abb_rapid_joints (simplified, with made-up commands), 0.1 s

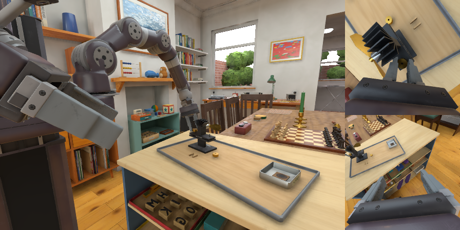R joints -20 -1 44 119 123 41 21, 371 53 277, 36 70 -62, 88 -47 -3, 94. L joints 92 51 27 67 30 46 4, 128 642 99, 36 -9 -93, -82 -50 -27, 26. Torso joints 747. Base. Camera 586 -56 326, -65 74 -18, 76 65 -3
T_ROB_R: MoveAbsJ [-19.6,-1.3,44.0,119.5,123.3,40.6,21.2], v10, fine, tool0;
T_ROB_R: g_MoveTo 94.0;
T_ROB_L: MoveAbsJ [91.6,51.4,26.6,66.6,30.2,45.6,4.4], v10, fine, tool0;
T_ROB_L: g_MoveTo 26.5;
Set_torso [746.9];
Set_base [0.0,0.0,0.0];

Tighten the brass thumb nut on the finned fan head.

T_ROB_R: MoveAbsJ [-19.7,-1.2,44.0,119.4,123.3,40.5,21.2], v10, fine, tool0;
T_ROB_L: MoveAbsJ [91.7,50.4,29.2,64.6,30.5,46.0,-24.2], v150, fine, tool0;
T_ROB_L: g_MoveTo 24.3;
Set_base [0.0,-0.2,0.0];
